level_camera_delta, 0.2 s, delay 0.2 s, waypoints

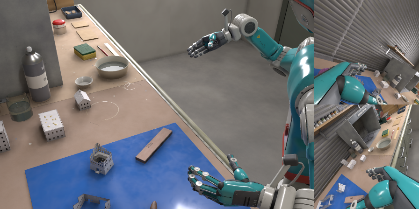R 126 409 866, -59 17 -79, -67 43 60, 63, tips 10 -8 81, 14 69 82, 3 70 83, -8 70 80, -19 69 68. L 93 390 377, -43 4 90, 90 3 43, 63, tips 10 8 81, 14 -69 82, 3 -70 83, -8 -70 80, -19 -69 68. Camera 1515, 0 58 82, 100 0 0

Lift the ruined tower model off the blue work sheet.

R500500500 L371544518481473479500
